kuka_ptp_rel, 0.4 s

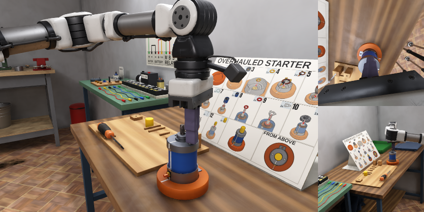R joints -8 100 89 103 80 88 -14, 599 -351 125, 0 -1 -100, -99 -16 0, 0. Torso joints 607. Camera 241 -568 298, 74 63 -25, 64 -77 -2

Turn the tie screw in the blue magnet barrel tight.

PTP_REL {A1 -0.01, A2 0.04, A3 -0.04, A4 0.01, A5 -0.05, A6 0.03, A7 0.00}
